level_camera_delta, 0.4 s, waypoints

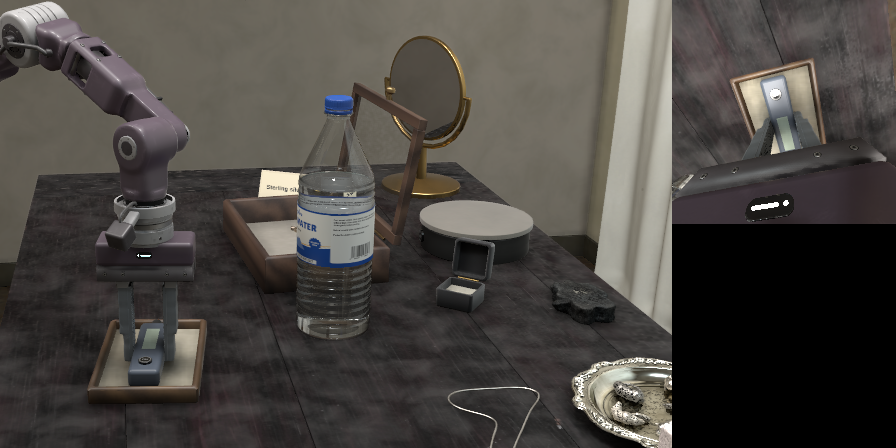R -212 533 1097, 0 100 0, -100 0 -7, 36. Camera 563, 1 32 95, 100 -3 0

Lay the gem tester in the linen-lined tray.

R500504500500500500464
